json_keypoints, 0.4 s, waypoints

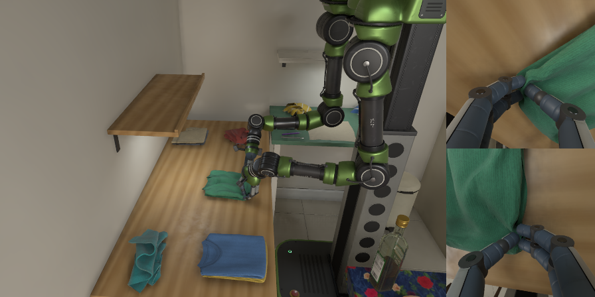R 405 -66 22, 14 21 -97, 2 -98 -21, 0, tips 0 -10 145, 12 3 146, -12 3 147. L 403 87 21, 13 -12 -98, 73 -66 18, 0, tips 0 13 145, 12 -2 146, -12 -3 147. Base. Camera 395 1179 891, 8 -86 -51, -100 -9 -1
{"right": {"points": [388.2, -91.5, 137.8, 404.6, -56.7, 23.7, 405.1, -76.3, 19.6], "thumb": [0.0, -9.9, 144.9], "index": [11.5, 3.4, 146.0], "middle": [-11.5, 2.8, 147.1]}, "left": {"points": [387.0, 101.7, 139.0, 410.1, 80.4, 22.7, 395.6, 93.7, 19.1], "thumb": [0.0, 13.3, 145.3], "index": [11.5, -2.2, 146.1], "middle": [-11.5, -2.6, 147.2]}, "base": [0.0, 0.0, 0.000]}

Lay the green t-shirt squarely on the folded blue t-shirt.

{"right": {"points": [389.1, -91.5, 173.1, 405.4, -56.9, 59.0, 405.9, -76.4, 54.9], "thumb": [0.0, 13.3, 132.2], "index": [11.5, -14.5, 136.2], "middle": [-11.5, -17.5, 135.6]}, "left": {"points": [387.1, 101.6, 174.2, 409.9, 80.3, 57.8, 395.4, 93.6, 54.3], "thumb": [0.0, -11.4, 132.6], "index": [11.5, 15.4, 136.6], "middle": [-11.5, 17.5, 136.4]}, "base": [0.1, 0.0, 0.000]}
